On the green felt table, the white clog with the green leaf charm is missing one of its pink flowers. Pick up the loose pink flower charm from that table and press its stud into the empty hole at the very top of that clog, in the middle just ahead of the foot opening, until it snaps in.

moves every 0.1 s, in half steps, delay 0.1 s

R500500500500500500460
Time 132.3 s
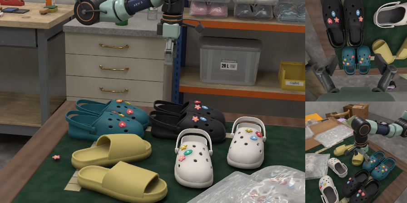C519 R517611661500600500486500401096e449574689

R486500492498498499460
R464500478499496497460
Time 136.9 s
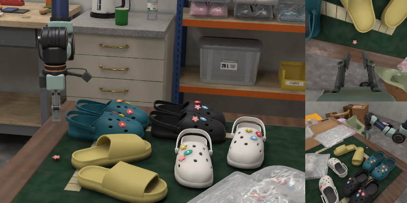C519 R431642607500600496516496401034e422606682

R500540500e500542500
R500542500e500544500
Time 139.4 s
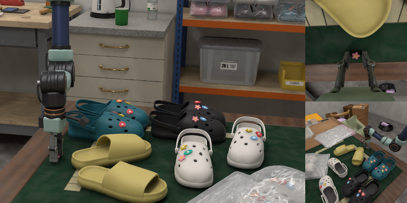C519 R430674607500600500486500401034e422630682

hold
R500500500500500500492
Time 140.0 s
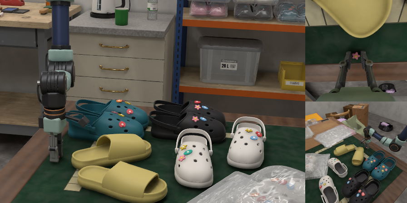C519 R430674607500600500486500401026e422630682

hold
R500498500
R500496500
hold
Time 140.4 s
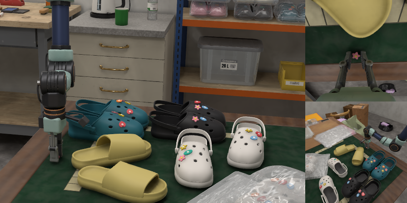C519 R430673607500600500486500401026e422630682

hold
hold
R500500500500500500474
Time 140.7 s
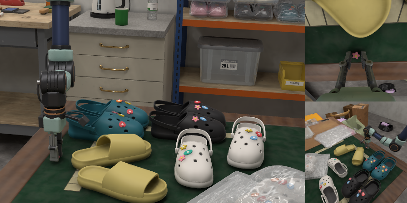C519 R430673607500600500486500401026e422630682

hold
hold
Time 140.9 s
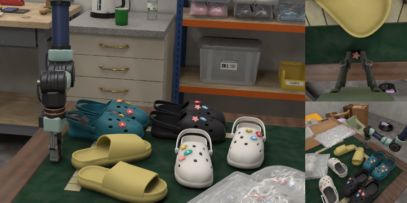C519 R430673607500600500486500401023e422630682

hold
hold
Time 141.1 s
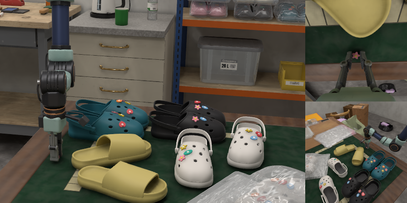C519 R430673607500600500486500401022e422630682

hold
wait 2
R500500500500500500510
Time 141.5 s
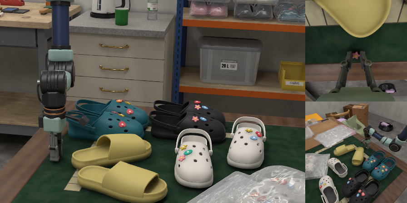C519 R430673607500600500486500401022e422630682

R500500500500500500504
R500498500
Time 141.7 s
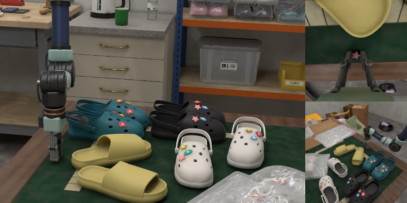C519 R430673607500600500486500401028e422630682

R500496500
R498496499
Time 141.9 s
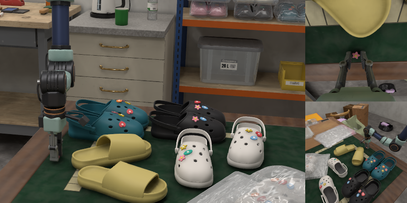C519 R430673607500600500486500401026e422630682

hold
hold
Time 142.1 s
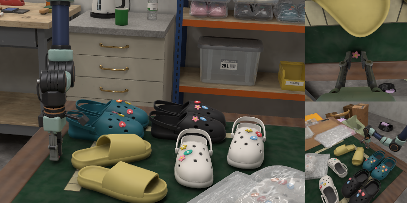C519 R430673607500600500486500401026e422630682

hold
R502500501500500500474
hold
R500500500
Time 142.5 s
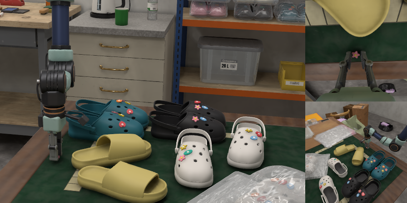C519 R430673607500600500486500401024e422630682

hold
hold
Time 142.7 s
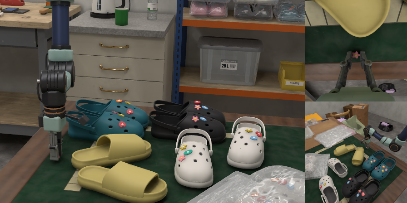C519 R430673607500600500486500401022e422630682

hold
hold
